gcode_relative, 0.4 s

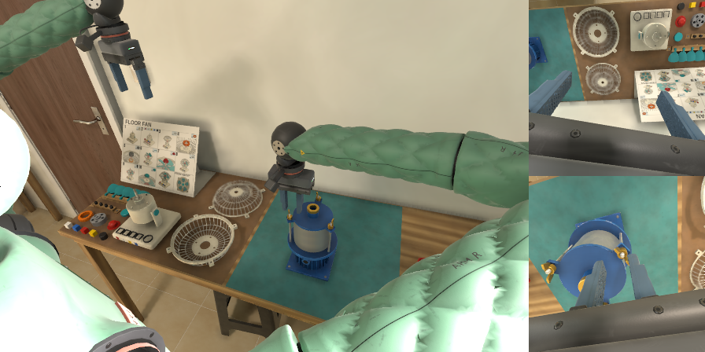R 613 -57 1026, 0 0 -100, -20 98 0, 30. L 516 350 1334, 0 0 -100, 8 100 0, 110. Base. Camera 108 -363 1571, 64 49 -59, 56 -82 -8

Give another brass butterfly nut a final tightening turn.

T1 G91 G1 X-1.2 Y6.6 Z-27.8 A0.1 B-0.4 C4.2 S30.1
T2 G91 G1 X0.2 Y-0.3 Z0.0
